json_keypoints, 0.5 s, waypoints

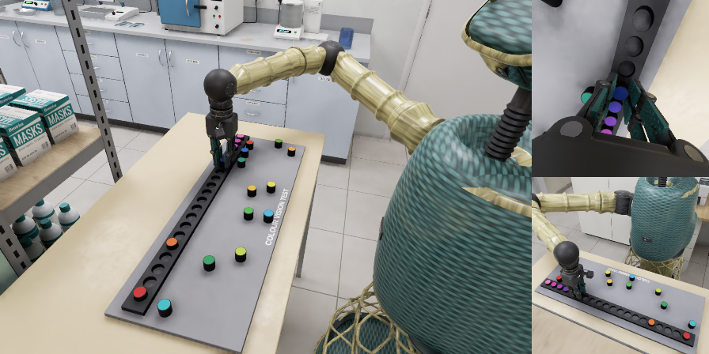R 678 -132 913, 0 -1 -100, 100 6 0, 22. Camera 315 646 1486, 22 -77 -60, -95 -31 4
{"arm": {"points": [677.6, -130.8, 1032.8, 656.5, -132.9, 912.8, 698.8, -130.4, 912.8]}}

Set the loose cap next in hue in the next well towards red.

{"arm": {"points": [678.1, -130.1, 1023.7, 668.1, -131.7, 903.7, 688.0, -130.5, 903.7]}}
